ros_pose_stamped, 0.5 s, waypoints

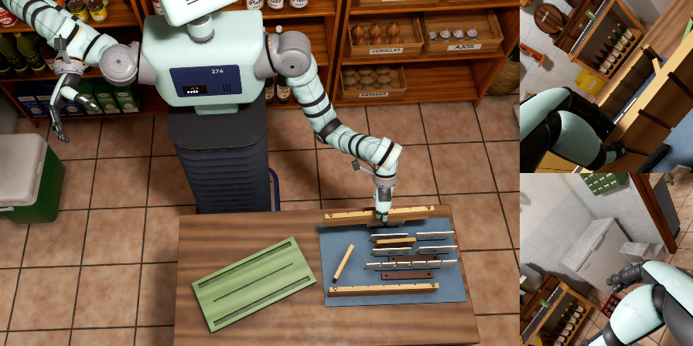R 320 -250 617, 77 60 -23, 49 -78 -38, 81, tips 13 -10 103, 18 89 104, 3 90 105. L 395 471 187, 0 9 -100, -100 3 0, 9, tips 13 -27 104, 17 -49 105, 4 -49 105. Base. Camera 910 164 1487, -45 -2 -89, 4 100 -4
right_pose: {position: {x: 0.3202, y: -0.2499, z: 0.6171}, orientation: {x: -0.777, y: -0.102, z: -0.536, w: 0.313}}
right_gripper: {position: 0.0806}
right_thumb: {thumb_x: 0.0126, thumb_y: -0.0103, thumb_z: 0.1033}
right_index: {index_x: 0.0178, index_y: 0.0890, index_z: 0.1043}
right_middle: {middle_x: 0.0034, middle_y: 0.0897, middle_z: 0.1053}
left_pose: {position: {x: 0.3954, y: 0.4711, z: 0.1873}, orientation: {x: -0.697, y: 0.716, z: 0.031, w: 0.029}}
left_gripper: {position: 0.0088}
left_thumb: {thumb_x: 0.0129, thumb_y: -0.0272, thumb_z: 0.1040}
left_index: {index_x: 0.0173, index_y: -0.0486, index_z: 0.1052}
left_middle: {middle_x: 0.0040, middle_y: -0.0485, middle_z: 0.1050}
base: {forward: 0.0000, left: 0.0000, turn_left: 0.000}

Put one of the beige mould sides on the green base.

right_pose: {position: {x: 0.3199, y: -0.2502, z: 0.6172}, orientation: {x: -0.778, y: -0.100, z: -0.536, w: 0.313}}
right_middle: {middle_x: 0.0034, middle_y: 0.0896, middle_z: 0.1053}
left_pose: {position: {x: 0.4233, y: 0.4466, z: 0.1876}, orientation: {x: -0.700, y: 0.713, z: 0.030, w: 0.033}}
left_gripper: {position: 0.0000}
left_thumb: {thumb_x: 0.0147, thumb_y: -0.0414, thumb_z: 0.0985}
left_index: {index_x: 0.0173, index_y: -0.0380, index_z: 0.1014}
left_middle: {middle_x: 0.0035, middle_y: -0.0445, middle_z: 0.1023}
base: {forward: 0.0003, left: -0.0007, turn_left: 0.000}
